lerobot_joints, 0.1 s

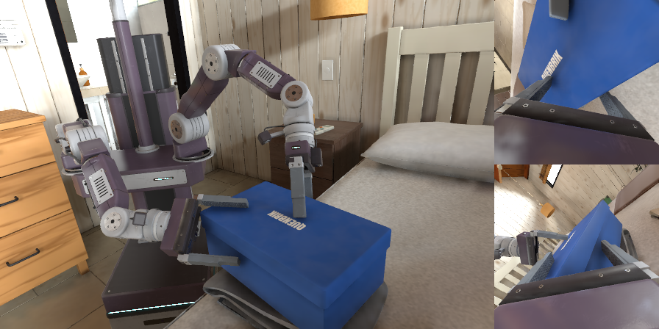R joints -30 77 53 125 55 74, 569 317 685, 29 96 -1, 79 -25 -56, 110. L joints 42 39 79 38 46 3, 535 461 686, 56 -10 -83, -76 35 -55, 110. Torso joints 322. Camera 1081 320 1025, -93 5 -37, 9 99 -8
{"right_j1.pos": -30.5, "right_j2.pos": 76.6, "right_j3.pos": 53.0, "right_j4.pos": 124.6, "right_j5.pos": 54.9, "right_j6.pos": 73.5, "right_grip.pos": 100, "left_j1.pos": 42.0, "left_j2.pos": 38.8, "left_j3.pos": 78.8, "left_j4.pos": 37.9, "left_j5.pos": 46.1, "left_j6.pos": 2.9, "left_grip.pos": 100, "t1.pos": 321.6}

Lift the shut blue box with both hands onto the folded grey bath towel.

{"right_j1.pos": -29.3, "right_j2.pos": 76.9, "right_j3.pos": 51.8, "right_j4.pos": 122.0, "right_j5.pos": 56.4, "right_j6.pos": 76.6, "right_grip.pos": 100, "left_j1.pos": 43.3, "left_j2.pos": 39.0, "left_j3.pos": 77.9, "left_j4.pos": 38.9, "left_j5.pos": 48.1, "left_j6.pos": 2.5, "left_grip.pos": 100, "t1.pos": 321.5}
